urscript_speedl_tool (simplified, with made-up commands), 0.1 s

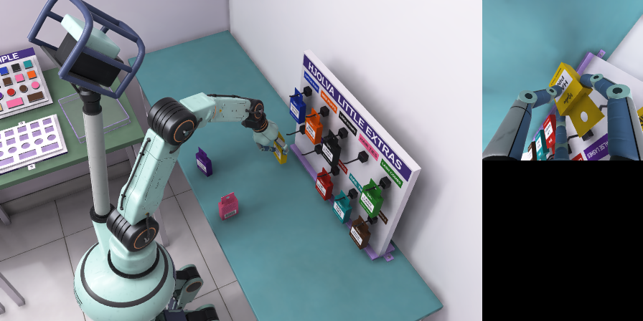R 96 1281 1142, 38 91 15, 85 -41 35, 46, tips 0 -10 147, 38 18 148, -38 18 148. Base. Camera 2231, -2 76 64, 100 2 0

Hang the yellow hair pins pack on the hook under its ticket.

speedl(in_tool([0.023, 0.026, 0.005, 0.02, 0.07, -0.07]), a=5)
rq_move(198)
set_thumb([0.000, 0.000, 0.000])
set_index([0.000, 0.000, 0.000])
set_middle([0.000, 0.000, 0.000])
set_base([0.000, 0.000, 0.00])
